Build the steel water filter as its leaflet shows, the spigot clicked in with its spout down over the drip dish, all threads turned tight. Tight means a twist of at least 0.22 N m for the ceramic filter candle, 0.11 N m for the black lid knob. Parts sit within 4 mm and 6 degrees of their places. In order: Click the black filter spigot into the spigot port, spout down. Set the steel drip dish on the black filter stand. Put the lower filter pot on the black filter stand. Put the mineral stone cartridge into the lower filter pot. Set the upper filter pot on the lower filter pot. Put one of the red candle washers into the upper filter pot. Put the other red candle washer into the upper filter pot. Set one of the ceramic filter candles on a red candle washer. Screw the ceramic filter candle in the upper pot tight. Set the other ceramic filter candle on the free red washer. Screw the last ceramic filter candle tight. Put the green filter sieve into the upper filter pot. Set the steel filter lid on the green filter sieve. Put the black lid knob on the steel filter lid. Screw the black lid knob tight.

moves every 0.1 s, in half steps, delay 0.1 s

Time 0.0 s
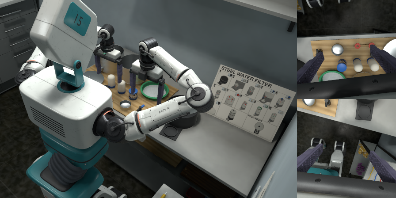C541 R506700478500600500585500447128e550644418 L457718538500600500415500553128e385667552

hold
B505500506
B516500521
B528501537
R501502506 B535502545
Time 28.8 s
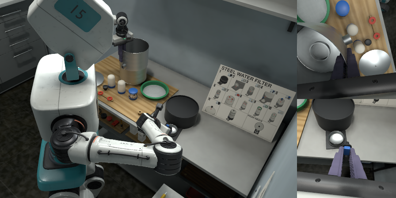C541 R537745472545572553577500436017e522664370 L473726589499600500420499439005e400665575

R518526571517476487500e497570516 L574502420
R513520554514482491500e490578498 L574500420501498496500
R509512535511488494500e486574489 L576502420501496496500
R507506514e488548487 L576506420
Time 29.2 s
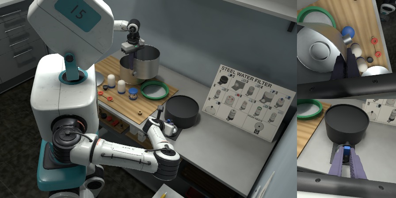C541 R540751488539561569587500450017e521679374 L489727571499600500422499437005e416666578

R503502503502498498500 L574510422500498498500
L574512422501496496500
L574512422501496496500e584504487
L574512422501496496500e586504479
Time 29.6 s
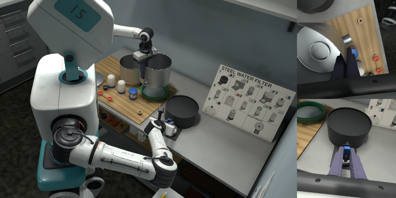C541 R541752490538559572588500453017e520685372 L506729553498600500424499435005e436668577

L574512422e590502472
L574514420500498498500
L576512422501496496500
L574514422501496496500
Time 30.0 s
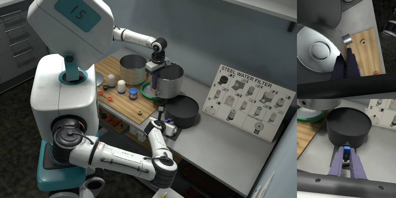C541 R541752490538559571588500453017e520685372 L522733536498600499426498433005e457669571

L572514423501496496500
L569512427
L561512435501498496500
L542520458
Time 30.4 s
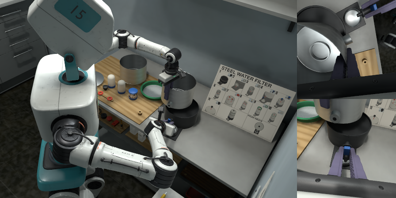C541 R541752490538559571588500453017e520685372 L540737517498600499428498431005e479672555

R500500500 L523524478
L509514494
L502502500
L500498502
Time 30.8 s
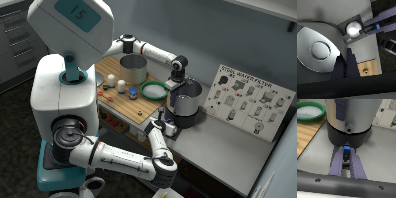C541 R541752490538559572588500453017e520685372 L545741512499600499428499430005e481674552

hold
L500498502503500497500
L502500502505498497500
L503502505
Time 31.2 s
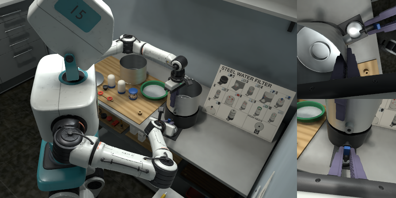C541 R541752490538559572588500453017e520685372 L545741512500600499428499430005e481674552

L503504505504500499500
L502508502
L500508500
L500506500
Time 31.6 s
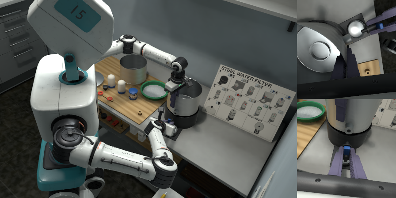C541 R541752490538559572588500453017e520685372 L545743513500600501429501430005e481674552

L502506500
L502506500
L500504500
L500502500
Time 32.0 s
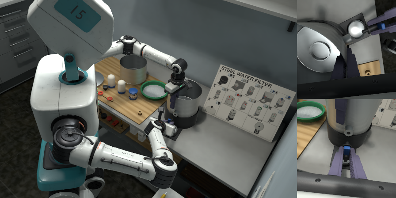C541 R541752490538559572588500453017e520685372 L545745513500600501429501430005e481675552

L500502500
L500502500
hold
hold
R509500514500498500500 L502506500
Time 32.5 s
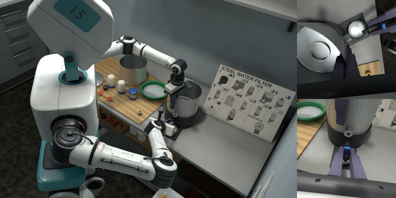C541 R541752490538559572588500453017e520685372 L545746513500600501429501430005e481675552

R518500530 L502510500
R518500530500498502500 L502516500
R514500521 L500518500
R513500517 L500520500
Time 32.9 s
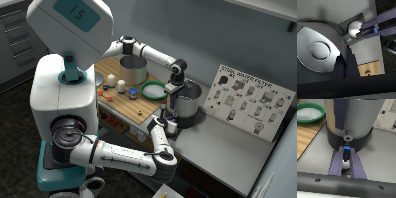C541 R544751496537559572589501454017e521683378 L545746513500600501429501430005e481676552

R511502517
R509502516
R510502512
R507500508
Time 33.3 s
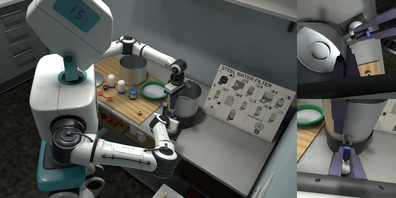C541 R545752499536559572589501454017e521683381 L545746513500600501429501430005e481676552

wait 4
R504502501
hold
hold
R504502501
hold
hold
R507502506
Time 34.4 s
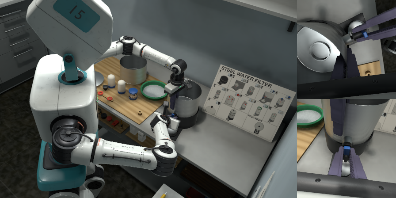C541 R546752500536559572589501454017e521683382 L545746513500600501429501430005e481676552

R510502510
R510502512
R510502512
R511502515
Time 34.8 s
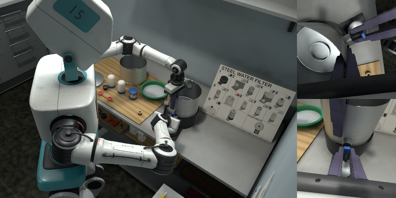C541 R547752501536559572589501454017e521683383 L545746513500600501429501429005e481676552

R513502517
L500520500
hold
R507502508
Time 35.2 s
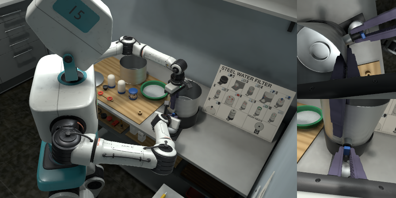C541 R547752501536558573589501455017e521683383 L545746513500600501429501429005e481676551

R503500503
R502502498
R499502494
R498502491 L498514500
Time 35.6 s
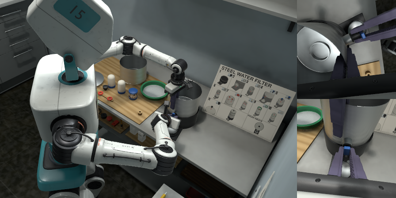C541 R547752501537558573589501454017e521683383 L545746513500600501429500429005e481676552

L498510502
R498502491 L498506502
L500502502
hold
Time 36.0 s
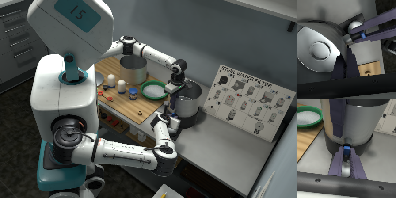C541 R547752501537558573589501454017e521684382 L545746513500600501429501430005e481676552

hold
R500500500500500500500 L500498500502500498500
hold
hold
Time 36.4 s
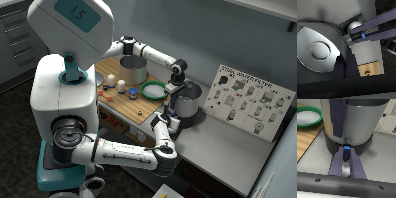C541 R547752501537558573589501454017e521684382 L545746512500600501429500429005e481676552

hold
L500496500
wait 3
R500500500500500500516 L500498500502500498519
L500500500500500500500
hold
hold
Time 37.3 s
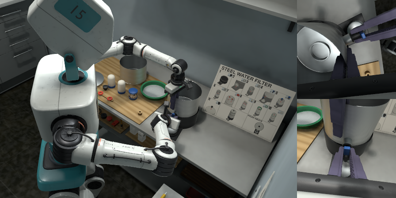C541 R547752501537558572589501454017e521684382 L545746512500600500429500429005e481676552

hold
hold
hold
hold
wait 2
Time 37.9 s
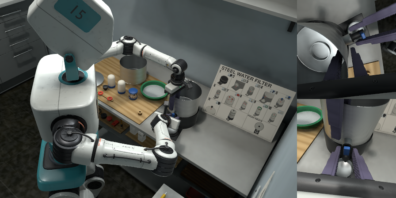C541 R547751501537558573589501454033e521684382 L545745512500600501429500429024e481675552

R498500500498500500500
R496500499
hold
hold
R499500496 L500498500500500500540
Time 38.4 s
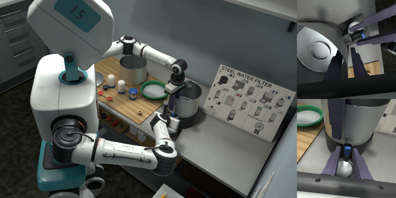C541 R546751501537559572589501454033e521683382 L545745512500600501429500429024e481675552

R494496482 L497480503500500500540
R485492466500498500500 L497456505500500500540
R479488455 L496428507500500500540
R475486452e495500448 L492412509500498500533
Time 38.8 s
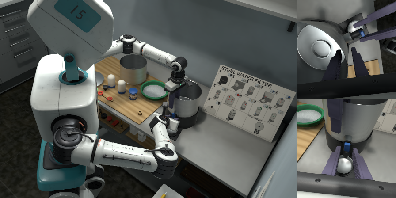C541 R544750495536559572589500455033e521682375 L545739513500600501429500429049e481671553

R480488461e493508458 L483418513500496500500
R486492470500500502500e493506466 L475438523500496500500
R489490465493502505500e498486473 L459464540502492500500
R487484454489506506500e502464472 L441482555500488502500
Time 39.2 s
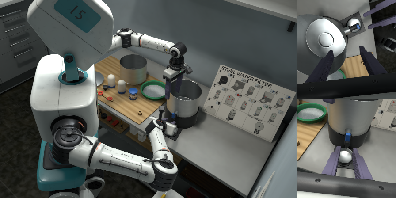C541 R540748487536559572589501455033e519683368 L541724516501600501431501428071e478666556

R484476433484508509500e502438470 L431494565500486502500
R479472414477508512500 L428504569500484500500
R478468403475510513500 L431522563500486502500
R476468401474510515500 L434538562500488502500
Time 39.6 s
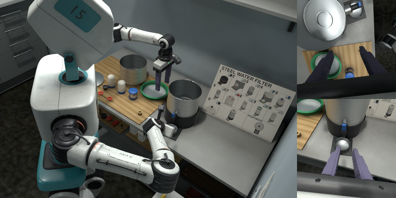C541 R537743473536569563587500450033e519671360 L527722530501600501439501421071e463666568

R476468401476510517500 L436548560500486502500
R476466401476510517500 L436552562500486502500
R474466400474510517500 L436554562500488500500
R474466400474510517500 L436554562500488500500
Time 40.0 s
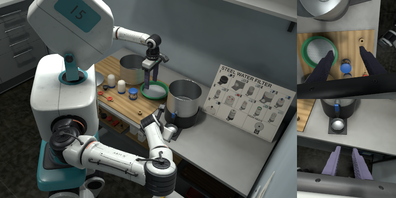C541 R530734448531584544582501442033e512652346 L511733545500600501448501414071e440670576

R476464399476512517500 L434554562500486500500
R475464398475512519500 L436554560500486500500
R472464400477510520500e453468453 L439552557500488500500
R474462402477510520500 L446550552500488500500
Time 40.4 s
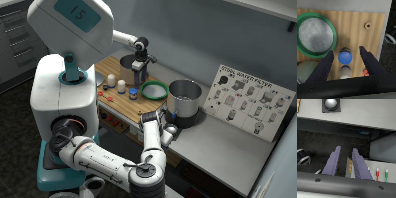C541 R525727429523593528577500436033e505646337 L498744557501600500456501410071e426670578

R474462400477510520500 L464542535
R474462400477510520500 L482536517
R475464405477510520500 L494520507502498500500
R476466413480510518500
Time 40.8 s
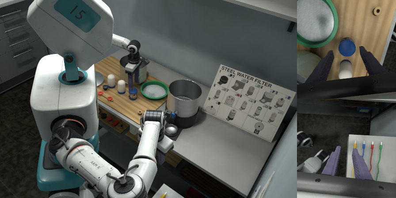C541 R519719407511599512572501431033e494644326 L490753565501600500461500408071e417669578

R481474435485508515500 L500500500500500500500
R489482455490504510500e484494490
R497490477493502505500e493492496
hold
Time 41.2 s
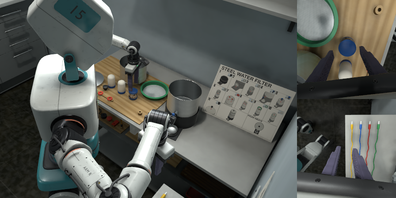C541 R515713392501600501569501427033e488644321 L489754566500600501462501408071e417669578

hold
hold
hold
L501514496
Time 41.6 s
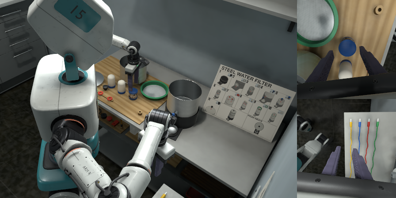C541 R515713391500600500568500427033e488644321 L489754566500600501462501408071e417669578

L501532494500500502500
L499544496
L500548498
L500542500
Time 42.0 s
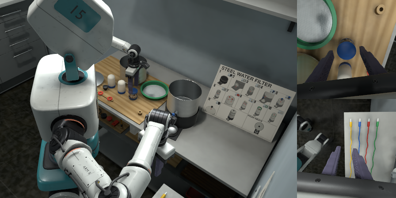C541 R515713391500600500568500427033e488644321 L489760565499600500462500408071e419670578

L498534500
L500526500
L500518500
L500510500
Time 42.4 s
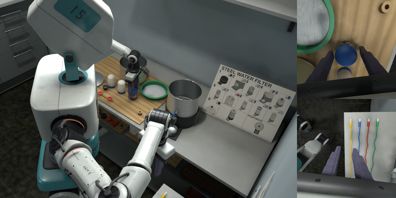C541 R515713391500600500568500427033e488644321 L489768565499600500462500408071e422672578

hold
hold
hold
L500500500498500500460
L500500500498500500460
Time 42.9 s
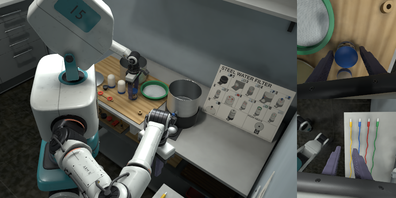C541 R515713391500600500568500427033e488644321 L489770565500600501462500408071e422672578

L500500500500498500460
hold
L500500500500500500460
L500500500500502500490
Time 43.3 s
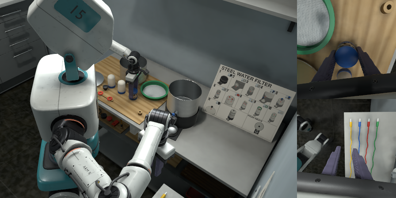C541 R515713391500600500568500427033e488644321 L489770565500600500463500407055e422672578

L500500500500500500490
L500500500500500500490
hold
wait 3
L500476500
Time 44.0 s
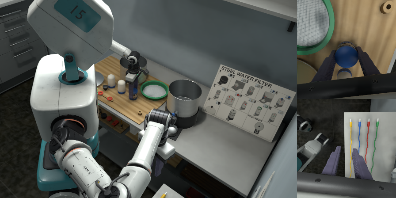C541 R515713391500600500568500427033e488644321 L489770565500600500462500407055e422672578

L505450497
L525434487
L546426477
L560422470
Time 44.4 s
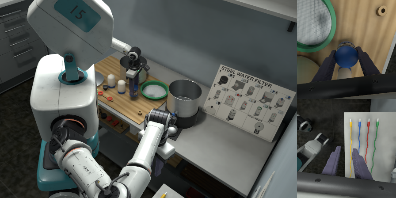C541 R515713391500600500568500427033e488644321 L492760564500600500462500407055e421671578

L564422467e560496498
L566422467e564490495
L566420467
L567422465
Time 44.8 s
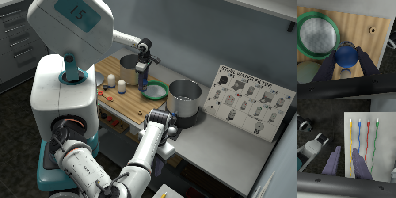C541 R515713391500600500568500427033e488644321 L507741556500600500462500407055e438670577

L567422465
L566422467
L566422467
L562432466
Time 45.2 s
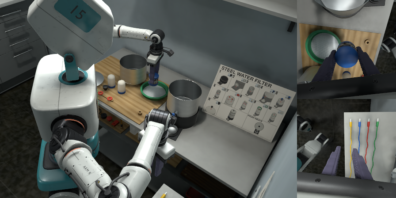C541 R515713391500600500568500427033e488644321 L520726549499600500462499407055e450668574

L562446468
L571470464
L584490459
L592500454
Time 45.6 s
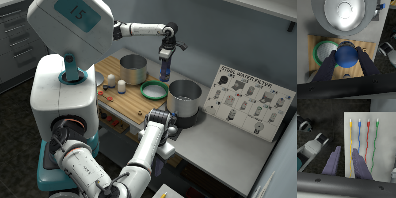C541 R515713391500600499568500427033e488644321 L537714540499600499462499407055e471663562

L587504455
L569518464
L550538476
L533568487
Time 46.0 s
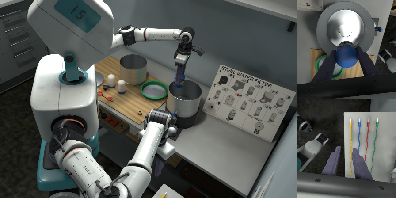C541 R515713391500600500568500427033e488644321 L553715532499600500462499407055e483662551

L522590490
L518598492
L516592491
L511570494
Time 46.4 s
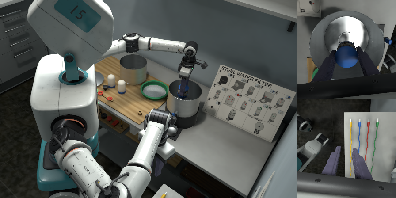C541 R515713391500600500568500427033e488644321 L560736529499600500462499407055e487672545

L507546497
L504522499
hold
hold
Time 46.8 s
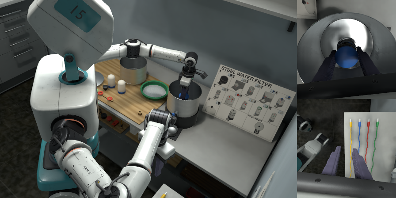C541 R515713391500600500568500427033e488644321 L561745528500600500462500407055e488675544

hold
hold
L500500500
L500504498
L499506496
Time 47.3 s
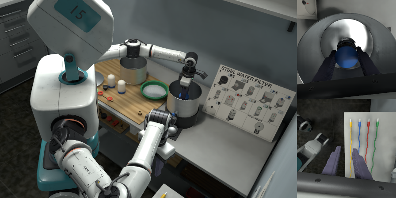C541 R515713391500600500568500427033e488644321 L561745528500600500462500407055e488675544

L498508498
L500510500
L500510500
L500508500
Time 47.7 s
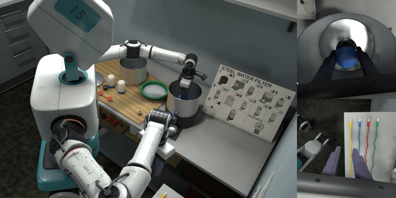C541 R515713391500600500568500427033e488644321 L561748528500600500462500407055e488676543

L500508500
L500508500
L500508500
L500506500
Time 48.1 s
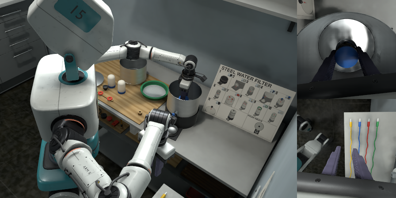C541 R515713391500600500568500427033e488644321 L561749528500600500462500407055e488677543

L500504500
L500504500
hold
hold
L500500500
hold
hold
hold
L500500500500500500513
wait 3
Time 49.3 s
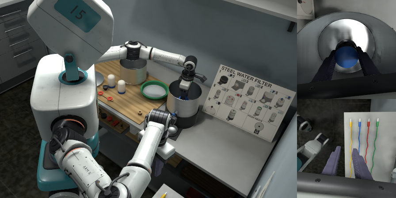C541 R515713391500600500568500427033e488644321 L561750528500600500462499407055e488678543

hold
hold
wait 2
L500478500
L500452500
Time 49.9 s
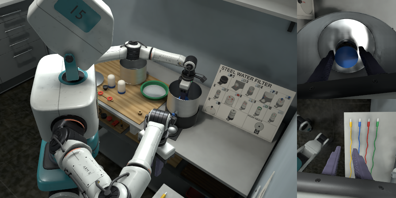C541 R515713391500600500568500427033e488644321 L561750528499600500462500407068e488677543

L495424503
L491408506
L488406510
L483418515
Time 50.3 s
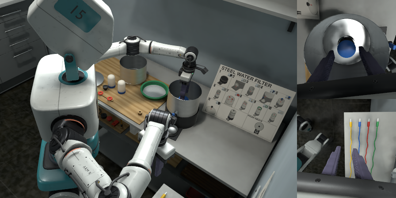C541 R515713391500600500568500427033e488644321 L560735528500600500462500408068e487671545

L466444527500498502500
L448470544
L432488559500498500500
L420498567500498500500
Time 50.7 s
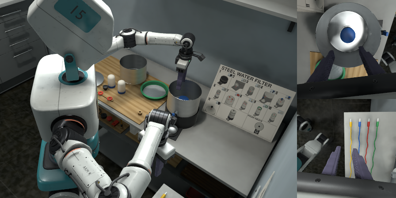C541 R515713391500600500568500427033e488644321 L551721536500600500463500407068e477665557

L418504570500498502500
L418506570500498502500
L418512568500498502500
L418516568500498502500
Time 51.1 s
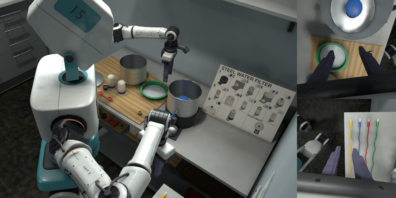C541 R515713391500600500568500427033e488644321 L535722550500600500464500407068e463667568

L418514568500498502500
L418514568500498502500
L420516569
L420514571500498500500
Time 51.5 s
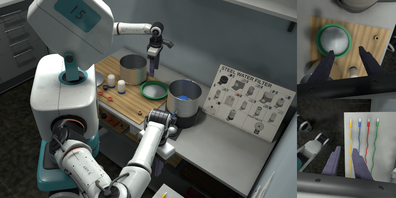C541 R515713391500600500568500427033e488644321 L516725565500600500466500406068e443668576

L418514570500496500500
L418514568
L420516569500498502500
L422516567
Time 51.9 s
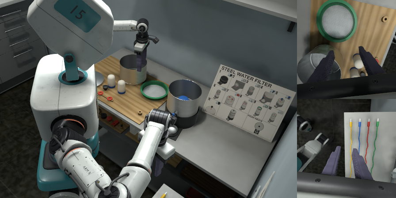C541 R515713391500600500568500427033e488644321 L496729583501600500468500405068e419667578

L428518560
L440522551502498500500
L460530532
L482532517
